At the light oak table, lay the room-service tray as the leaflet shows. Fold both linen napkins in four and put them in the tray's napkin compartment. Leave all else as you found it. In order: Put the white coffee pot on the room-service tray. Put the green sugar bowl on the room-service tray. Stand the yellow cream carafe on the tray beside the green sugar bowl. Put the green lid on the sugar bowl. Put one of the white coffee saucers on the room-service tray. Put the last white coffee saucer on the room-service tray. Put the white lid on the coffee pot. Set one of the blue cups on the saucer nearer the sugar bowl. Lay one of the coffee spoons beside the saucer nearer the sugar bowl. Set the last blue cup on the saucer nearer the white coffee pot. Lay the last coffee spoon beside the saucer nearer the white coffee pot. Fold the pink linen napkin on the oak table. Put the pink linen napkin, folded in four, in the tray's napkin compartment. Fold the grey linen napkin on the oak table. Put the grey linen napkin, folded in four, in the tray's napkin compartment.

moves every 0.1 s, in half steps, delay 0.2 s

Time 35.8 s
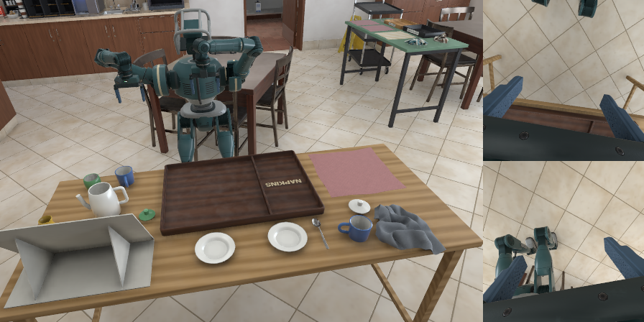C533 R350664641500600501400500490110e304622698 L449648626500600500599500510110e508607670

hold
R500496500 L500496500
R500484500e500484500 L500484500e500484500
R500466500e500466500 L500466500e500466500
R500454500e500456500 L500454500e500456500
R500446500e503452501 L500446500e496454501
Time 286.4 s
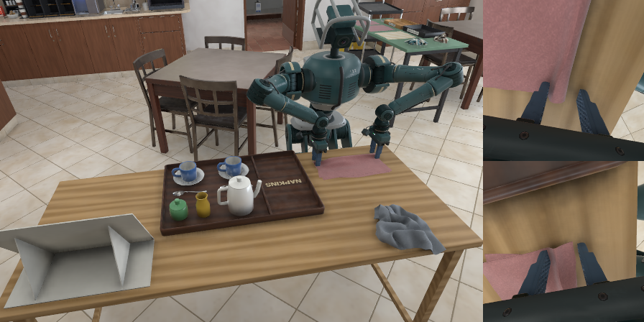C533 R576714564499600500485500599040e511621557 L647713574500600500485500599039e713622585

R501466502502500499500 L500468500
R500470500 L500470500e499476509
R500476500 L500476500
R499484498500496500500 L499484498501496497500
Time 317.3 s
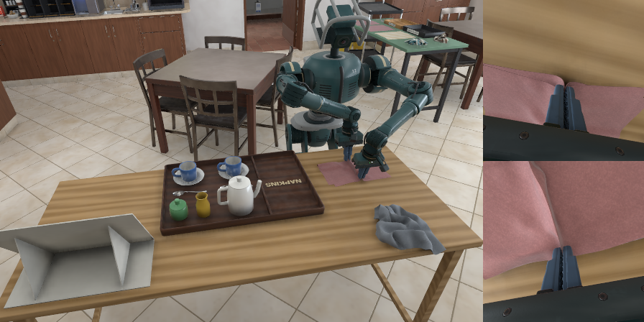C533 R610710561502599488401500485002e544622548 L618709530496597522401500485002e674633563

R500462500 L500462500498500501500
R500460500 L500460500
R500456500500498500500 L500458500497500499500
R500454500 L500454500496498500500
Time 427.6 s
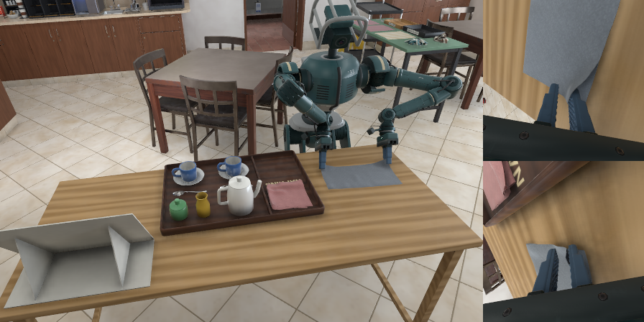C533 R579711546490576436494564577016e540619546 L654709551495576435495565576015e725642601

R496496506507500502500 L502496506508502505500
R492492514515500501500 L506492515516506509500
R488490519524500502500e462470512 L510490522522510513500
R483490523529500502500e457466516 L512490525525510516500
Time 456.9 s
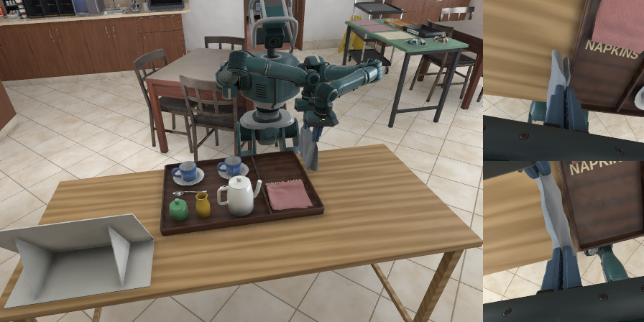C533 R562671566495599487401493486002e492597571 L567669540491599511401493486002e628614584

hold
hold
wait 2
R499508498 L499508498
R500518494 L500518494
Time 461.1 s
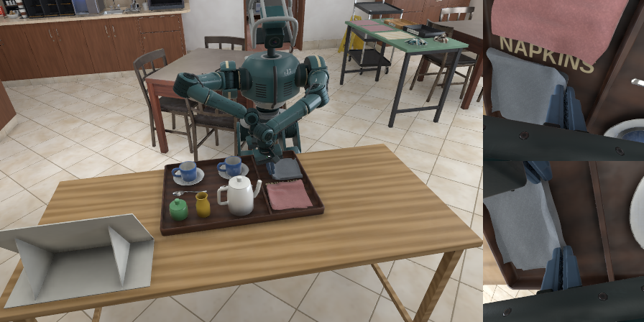C533 R518705558527596492404526487002e436617569 L523703532517597514403519486002e571633569

hold
R496500500 L496500500
R491500499 L490500497
R487504499 L486504497501500497500
R484506497499500498500 L484506497500500496500
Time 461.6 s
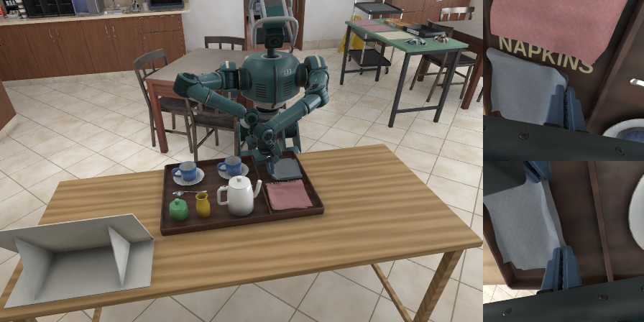C533 R517705558527596492404526487002e436617569 L523703532517597514403519486002e571633569

R484510497 L484510497500500496500
R489512498499500498500 L487512499
R493512498 L491512499501500497500
R495508498 L497508499
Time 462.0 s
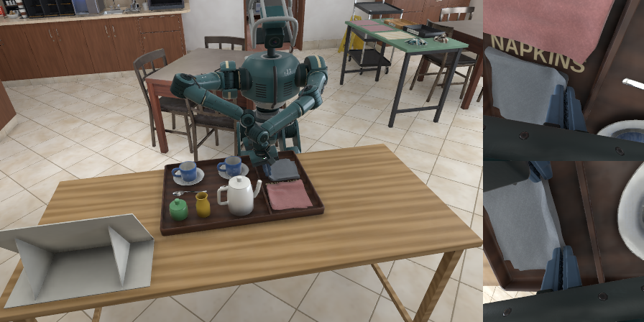C533 R514706557528596492405527486002e433618570 L519705532519597515403522486002e565636571

R497504499 L498504501
L500502500
hold
hold
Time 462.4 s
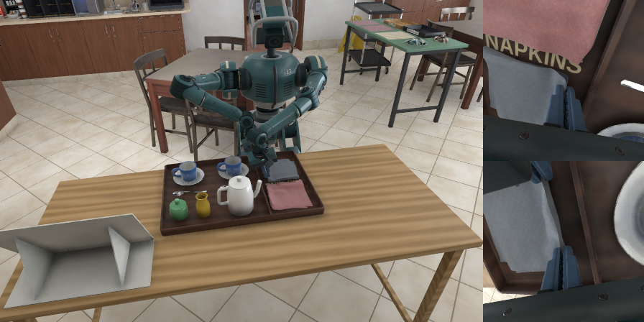C533 R513708557528596491405527486002e432619571 L518707532520597516403522487002e562638572

R498500501501500497507 L500500500500500500510
R497500499501502497516 L498500501500500500515
hold
R500498500500500500500 L500498500
hold
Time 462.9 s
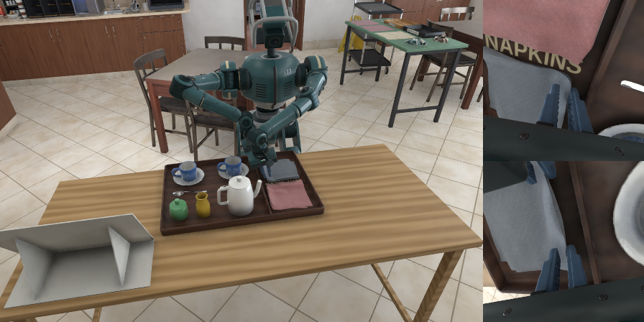C533 R513708557529595492405528487016e431620571 L518707532520597516403522487017e562638572

R500496500 L500496500
R497490499 L496490500498500501500
R495480498 L493480498499500503500
R491470499499500503500 L491470499498500507500
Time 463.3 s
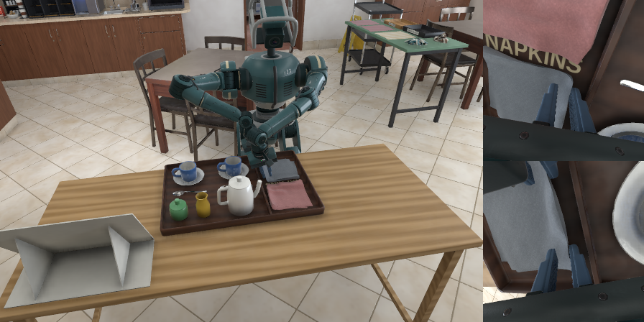C533 R513707557529595492405528487018e431619571 L518706532520597516403522487017e562638572

R489462500500500504500e495470515 L491462499499500509500
R492456501500500506500e499466513 L493454498498500511500
R496452501499500509500 L495452498499500513500
R500452500498500511500 L500452500499500513500
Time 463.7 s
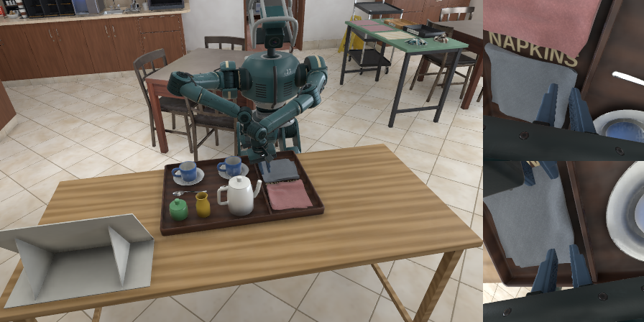C533 R511701557528596491404527487018e429616574 L516700531516598514403518486017e564634571

R504456500499500513500 L504456500499500513500
R506466500500500511500 L504464500500500511500
R504478500500500506500 L504478500500500506500
L503490501
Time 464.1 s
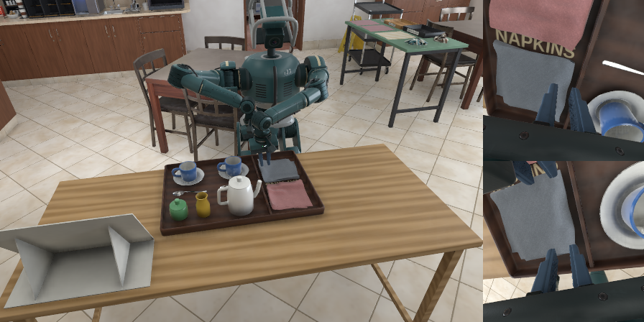C533 R511691557520597490403519487018e431609575 L516690531507599513401508486017e572627570

R500498500
hold
hold
R501508504498500505496 L501508502501500502497
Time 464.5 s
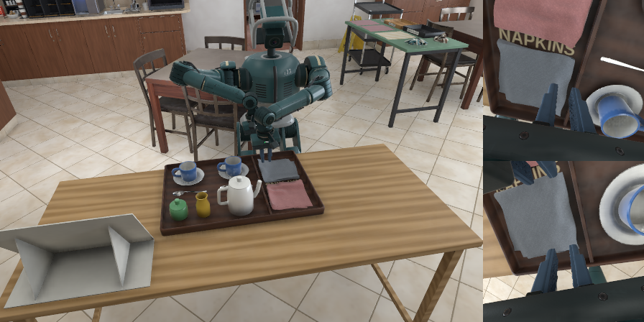C533 R511688557518598490402516487018e433607575 L517687531504599513401506486017e574626570

R503516507497498510500 L502518506499500503496
R504524509498498511496 L504526509499500503495
R504530509499500513496 L504530509500500504500
R504534509499500513500 L503534507500500504500
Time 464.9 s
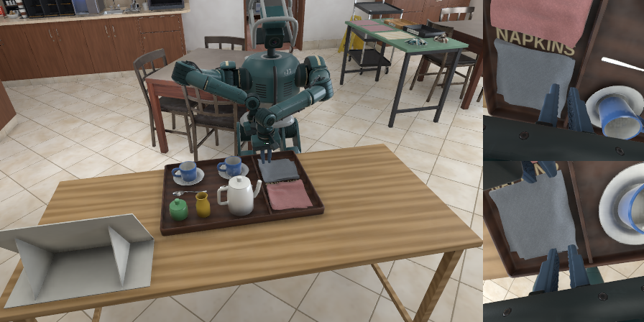C533 R512690558513599489402512486014e435606574 L517689532503599512401504486009e576626569

R505536507499500513497e543500479 L503536507500498504497
R501538504498500511500e542500482 L501536504500498504500
R501538502499500509500e532508484 L501536502498500507500
R498538501498500507500 L498538501
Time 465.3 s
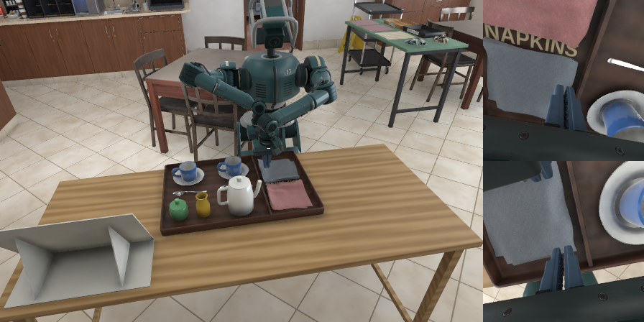C533 R512698560503599488401501486005e444606569 L518697534499599512401501485002e579629569

R497536499 L498538501500500504500
R496532500500500504500 L495532498500500504500
R493528498 L493530498500500504500
R493522498499500503500 L491522499500500504500
